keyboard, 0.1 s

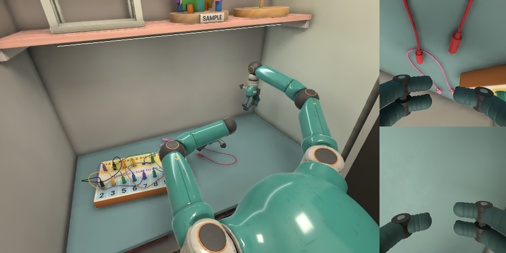R 324 543 1021, 0 100 -1, 76 1 65, 23, tips 0 -21 129, 12 19 131, -12 19 131. L 29 640 832, -52 73 44, -50 16 -85, 22, tips 0 20 129, 12 -19 130, -12 -19 130. Base. Camera 716, -2 54 84, 100 4 0

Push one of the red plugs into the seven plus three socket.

R> x1 L> d1 f5 w1
